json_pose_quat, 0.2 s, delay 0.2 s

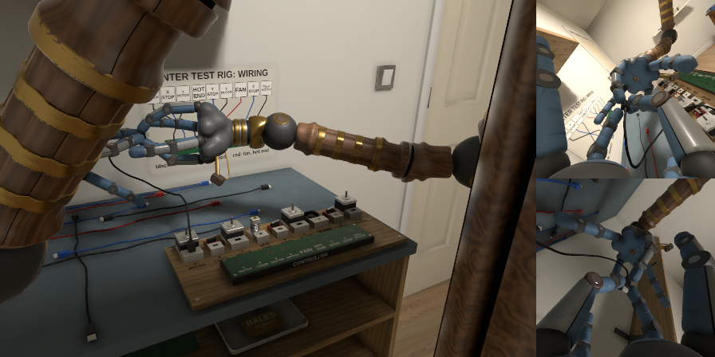R 626 247 237, 33 94 0, 0 0 100, 8, tips 0 -14 178, 116 0 177, 0 14 178, -115 0 177. L 629 273 236, -3 -100 9, -100 3 0, 19, tips 0 20 179, 145 0 159, 0 -19 179, -146 0 158. Base. Camera -176 386 451, 82 -44 -37, -47 -88 1
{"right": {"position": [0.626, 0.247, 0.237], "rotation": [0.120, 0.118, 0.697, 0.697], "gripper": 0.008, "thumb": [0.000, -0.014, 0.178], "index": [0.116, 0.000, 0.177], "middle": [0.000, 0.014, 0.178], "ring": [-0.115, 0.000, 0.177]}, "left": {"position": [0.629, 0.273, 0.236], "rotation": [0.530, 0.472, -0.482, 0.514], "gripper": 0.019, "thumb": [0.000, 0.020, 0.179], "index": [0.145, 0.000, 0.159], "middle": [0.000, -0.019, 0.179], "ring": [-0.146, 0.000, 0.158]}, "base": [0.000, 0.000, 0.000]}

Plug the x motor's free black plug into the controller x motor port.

{"right": {"position": [0.627, 0.247, 0.237], "rotation": [0.120, 0.119, 0.696, 0.698], "gripper": 0.000, "thumb": [0.000, 0.009, 0.163], "middle": [0.000, -0.018, 0.154], "ring": [-0.116, 0.000, 0.177]}, "left": {"position": [0.629, 0.271, 0.236], "gripper": 0.020, "thumb": [0.000, 0.019, 0.179], "index": [0.146, 0.000, 0.158], "middle": [0.001, -0.019, 0.178], "ring": [-0.146, 0.000, 0.157]}}
